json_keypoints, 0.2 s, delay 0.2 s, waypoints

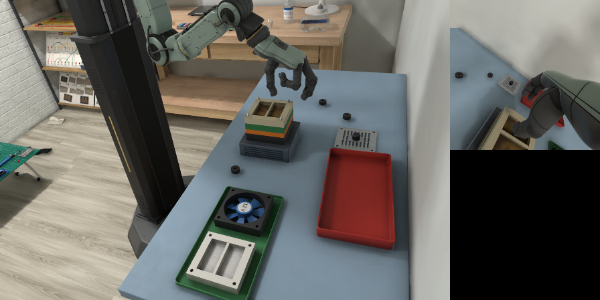R 560 -25 176, 2 1 -100, 99 15 2, 68, tips 19 13 148, 31 100 150, 8 99 150, -13 48 79. Camera 876 -818 623, -46 66 -60, 86 50 -12
{"arm": {"points": [557.6, -26.6, 295.8, 516.4, -31.8, 174.9, 603.1, -18.3, 176.7], "thumb": [19.1, 12.7, 148.3], "index": [30.9, 99.7, 149.9], "middle": [8.2, 99.5, 149.8], "ring": [-13.4, 48.3, 79.3]}}

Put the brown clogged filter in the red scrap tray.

{"arm": {"points": [512.7, -47.8, 290.6, 471.9, -53.5, 169.6, 558.4, -37.3, 171.7], "thumb": [19.2, 12.6, 148.3], "index": [30.9, 100.2, 149.9], "middle": [8.2, 99.7, 149.8], "ring": [-13.5, 48.8, 79.2]}}
